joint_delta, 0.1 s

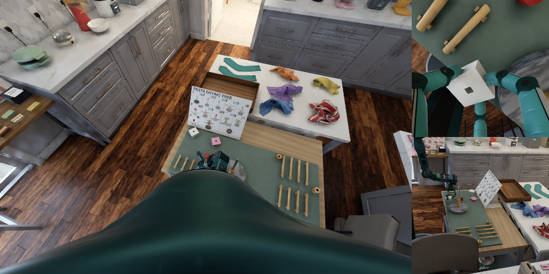R joints 16 2 77 37 -89 73, 364 -18 81, -1 -3 -100, -6 -100 3, 48, tips 0 -40 152, 14 8 150, -35 20 152. Torso joints 836. Base. Head -2 60. Camera 97 -3 984, 50 -2 -86, -4 -100 0

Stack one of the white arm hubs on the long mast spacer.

R515485639500437635485t500509497i498499499m510494498
